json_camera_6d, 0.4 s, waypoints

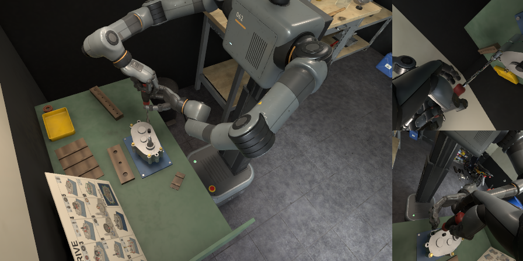R -190 -156 885, -10 57 82, 98 19 -2, 32, tips 17 23 123, 26 71 124, 6 71 125, -13 40 67. L -196 -118 940, -98 9 -17, 18 73 -66, 52, tips 17 -12 123, 27 -81 125, 6 -81 124, -16 -81 121. Base. Camera 1807, 10 -57 -82
{"right": {"position": [-0.190, -0.156, 0.885], "rotation": [0.165, -0.801, 0.576, 0.981, 0.191, -0.016], "gripper": 0.032, "thumb": [0.017, 0.023, 0.123], "index": [0.026, 0.071, 0.124], "middle": [0.006, 0.071, 0.125], "ring": [-0.013, 0.040, 0.067]}, "left": {"position": [-0.196, -0.118, 0.940], "rotation": [-0.065, 0.676, 0.734, 0.184, 0.731, -0.657], "gripper": 0.052, "thumb": [0.017, -0.012, 0.123], "index": [0.027, -0.081, 0.125], "middle": [0.006, -0.081, 0.124], "ring": [-0.016, -0.081, 0.121]}, "base": [0.000, 0.000, 0.000]}

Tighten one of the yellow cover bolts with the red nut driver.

{"right": {"position": [-0.193, -0.157, 0.885], "rotation": [-0.307, -0.799, 0.517, 0.947, -0.202, 0.250], "gripper": 0.025, "thumb": [0.017, 0.027, 0.123], "index": [0.026, 0.067, 0.124], "middle": [0.006, 0.066, 0.125], "ring": [-0.013, 0.040, 0.067]}, "left": {"position": [-0.196, -0.118, 0.940], "rotation": [-0.065, 0.675, 0.735, 0.183, 0.732, -0.657], "gripper": 0.052, "thumb": [0.017, -0.012, 0.123], "index": [0.026, -0.081, 0.124], "middle": [0.006, -0.081, 0.124], "ring": [-0.016, -0.081, 0.121]}, "base": [0.000, 0.000, 0.000]}
